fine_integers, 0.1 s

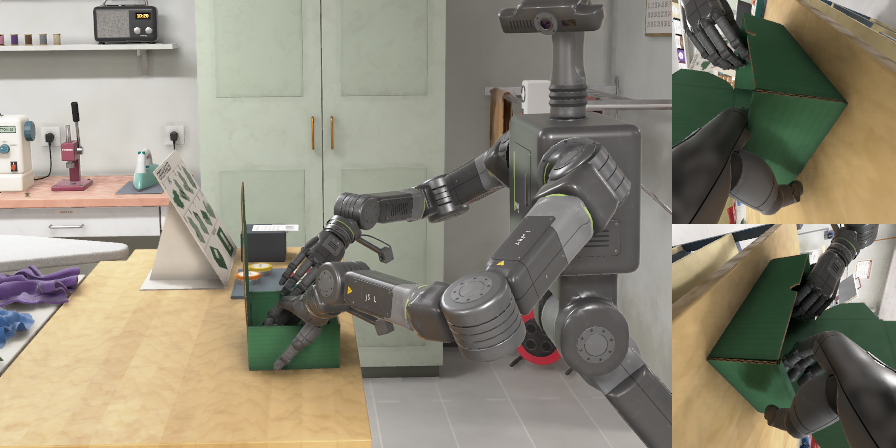R 476 -147 64, 67 5 -74, 1 100 7, 37, tips 15 21 125, 21 73 125, 4 73 125, -13 73 122, -28 76 109. L 501 86 22, 60 -5 -80, -3 100 -8, 36, tips 15 -21 124, 21 -72 125, 4 -72 125, -12 -73 122, -28 -75 110. Base. Camera 436 1831 581, -2 -98 -19, -100 2 -1
47632,-14745,6396,481,24085,841,3700,1518,2086,12458,2125,7262,12548,389,7310,12519,-1281,7342,12194,-2784,7586,10934,50097,8608,2172,-779,25018,-924,3589,1484,-2122,12421,2086,-7205,12512,410,-7217,12532,-1226,-7252,12177,-2760,-7483,10961,0,0,0

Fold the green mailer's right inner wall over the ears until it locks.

45556,-14517,10185,1295,24332,1086,3706,1547,2148,12407,2123,7281,12551,389,7210,12519,-1277,7302,12189,-2784,7486,10934,49556,8479,2603,-928,25888,-175,3968,1485,-1934,12420,2084,-7384,12512,412,-7396,12532,-1225,-7487,12176,-2766,-7614,10957,15,8,5
